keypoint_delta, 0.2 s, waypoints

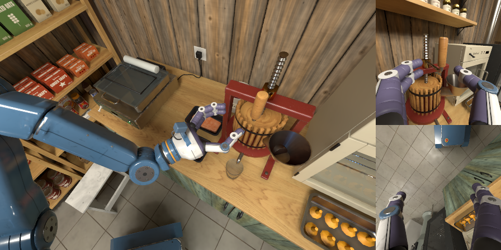R 89 480 -348, 0 100 0, -21 0 98, 126, tips 0 -75 146, 12 74 147, -12 74 147. L 57 361 237, 90 -8 42, 42 0 -91, 61, tips 0 40 146, 12 -39 146, -12 -38 147. Camera 821, -11 84 54, 99 13 0

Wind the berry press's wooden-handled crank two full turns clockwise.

R500500500500500500500500500 L517497507503503494499503503t500500500i500499500m500500500
